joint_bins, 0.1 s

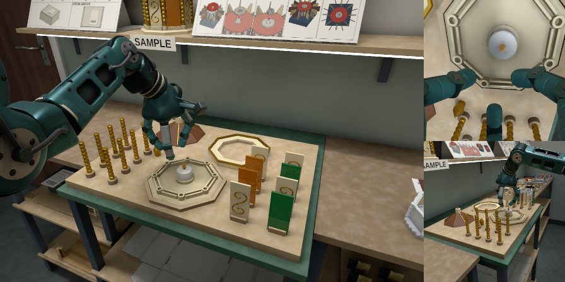R joints 15 -5 111 -26 -68 -139, 398 -137 915, 9 -5 -99, -59 80 -9, 42, tips 0 -30 151, 25 14 151, -25 14 151. Torso joints 811. Base. Camera -156 -240 1242, 87 1 -49, 0 -100 -1

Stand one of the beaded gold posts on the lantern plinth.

115 137 125 124 113 134 54 128 132 128 124 126 128 132 126 128 128 128 128 128
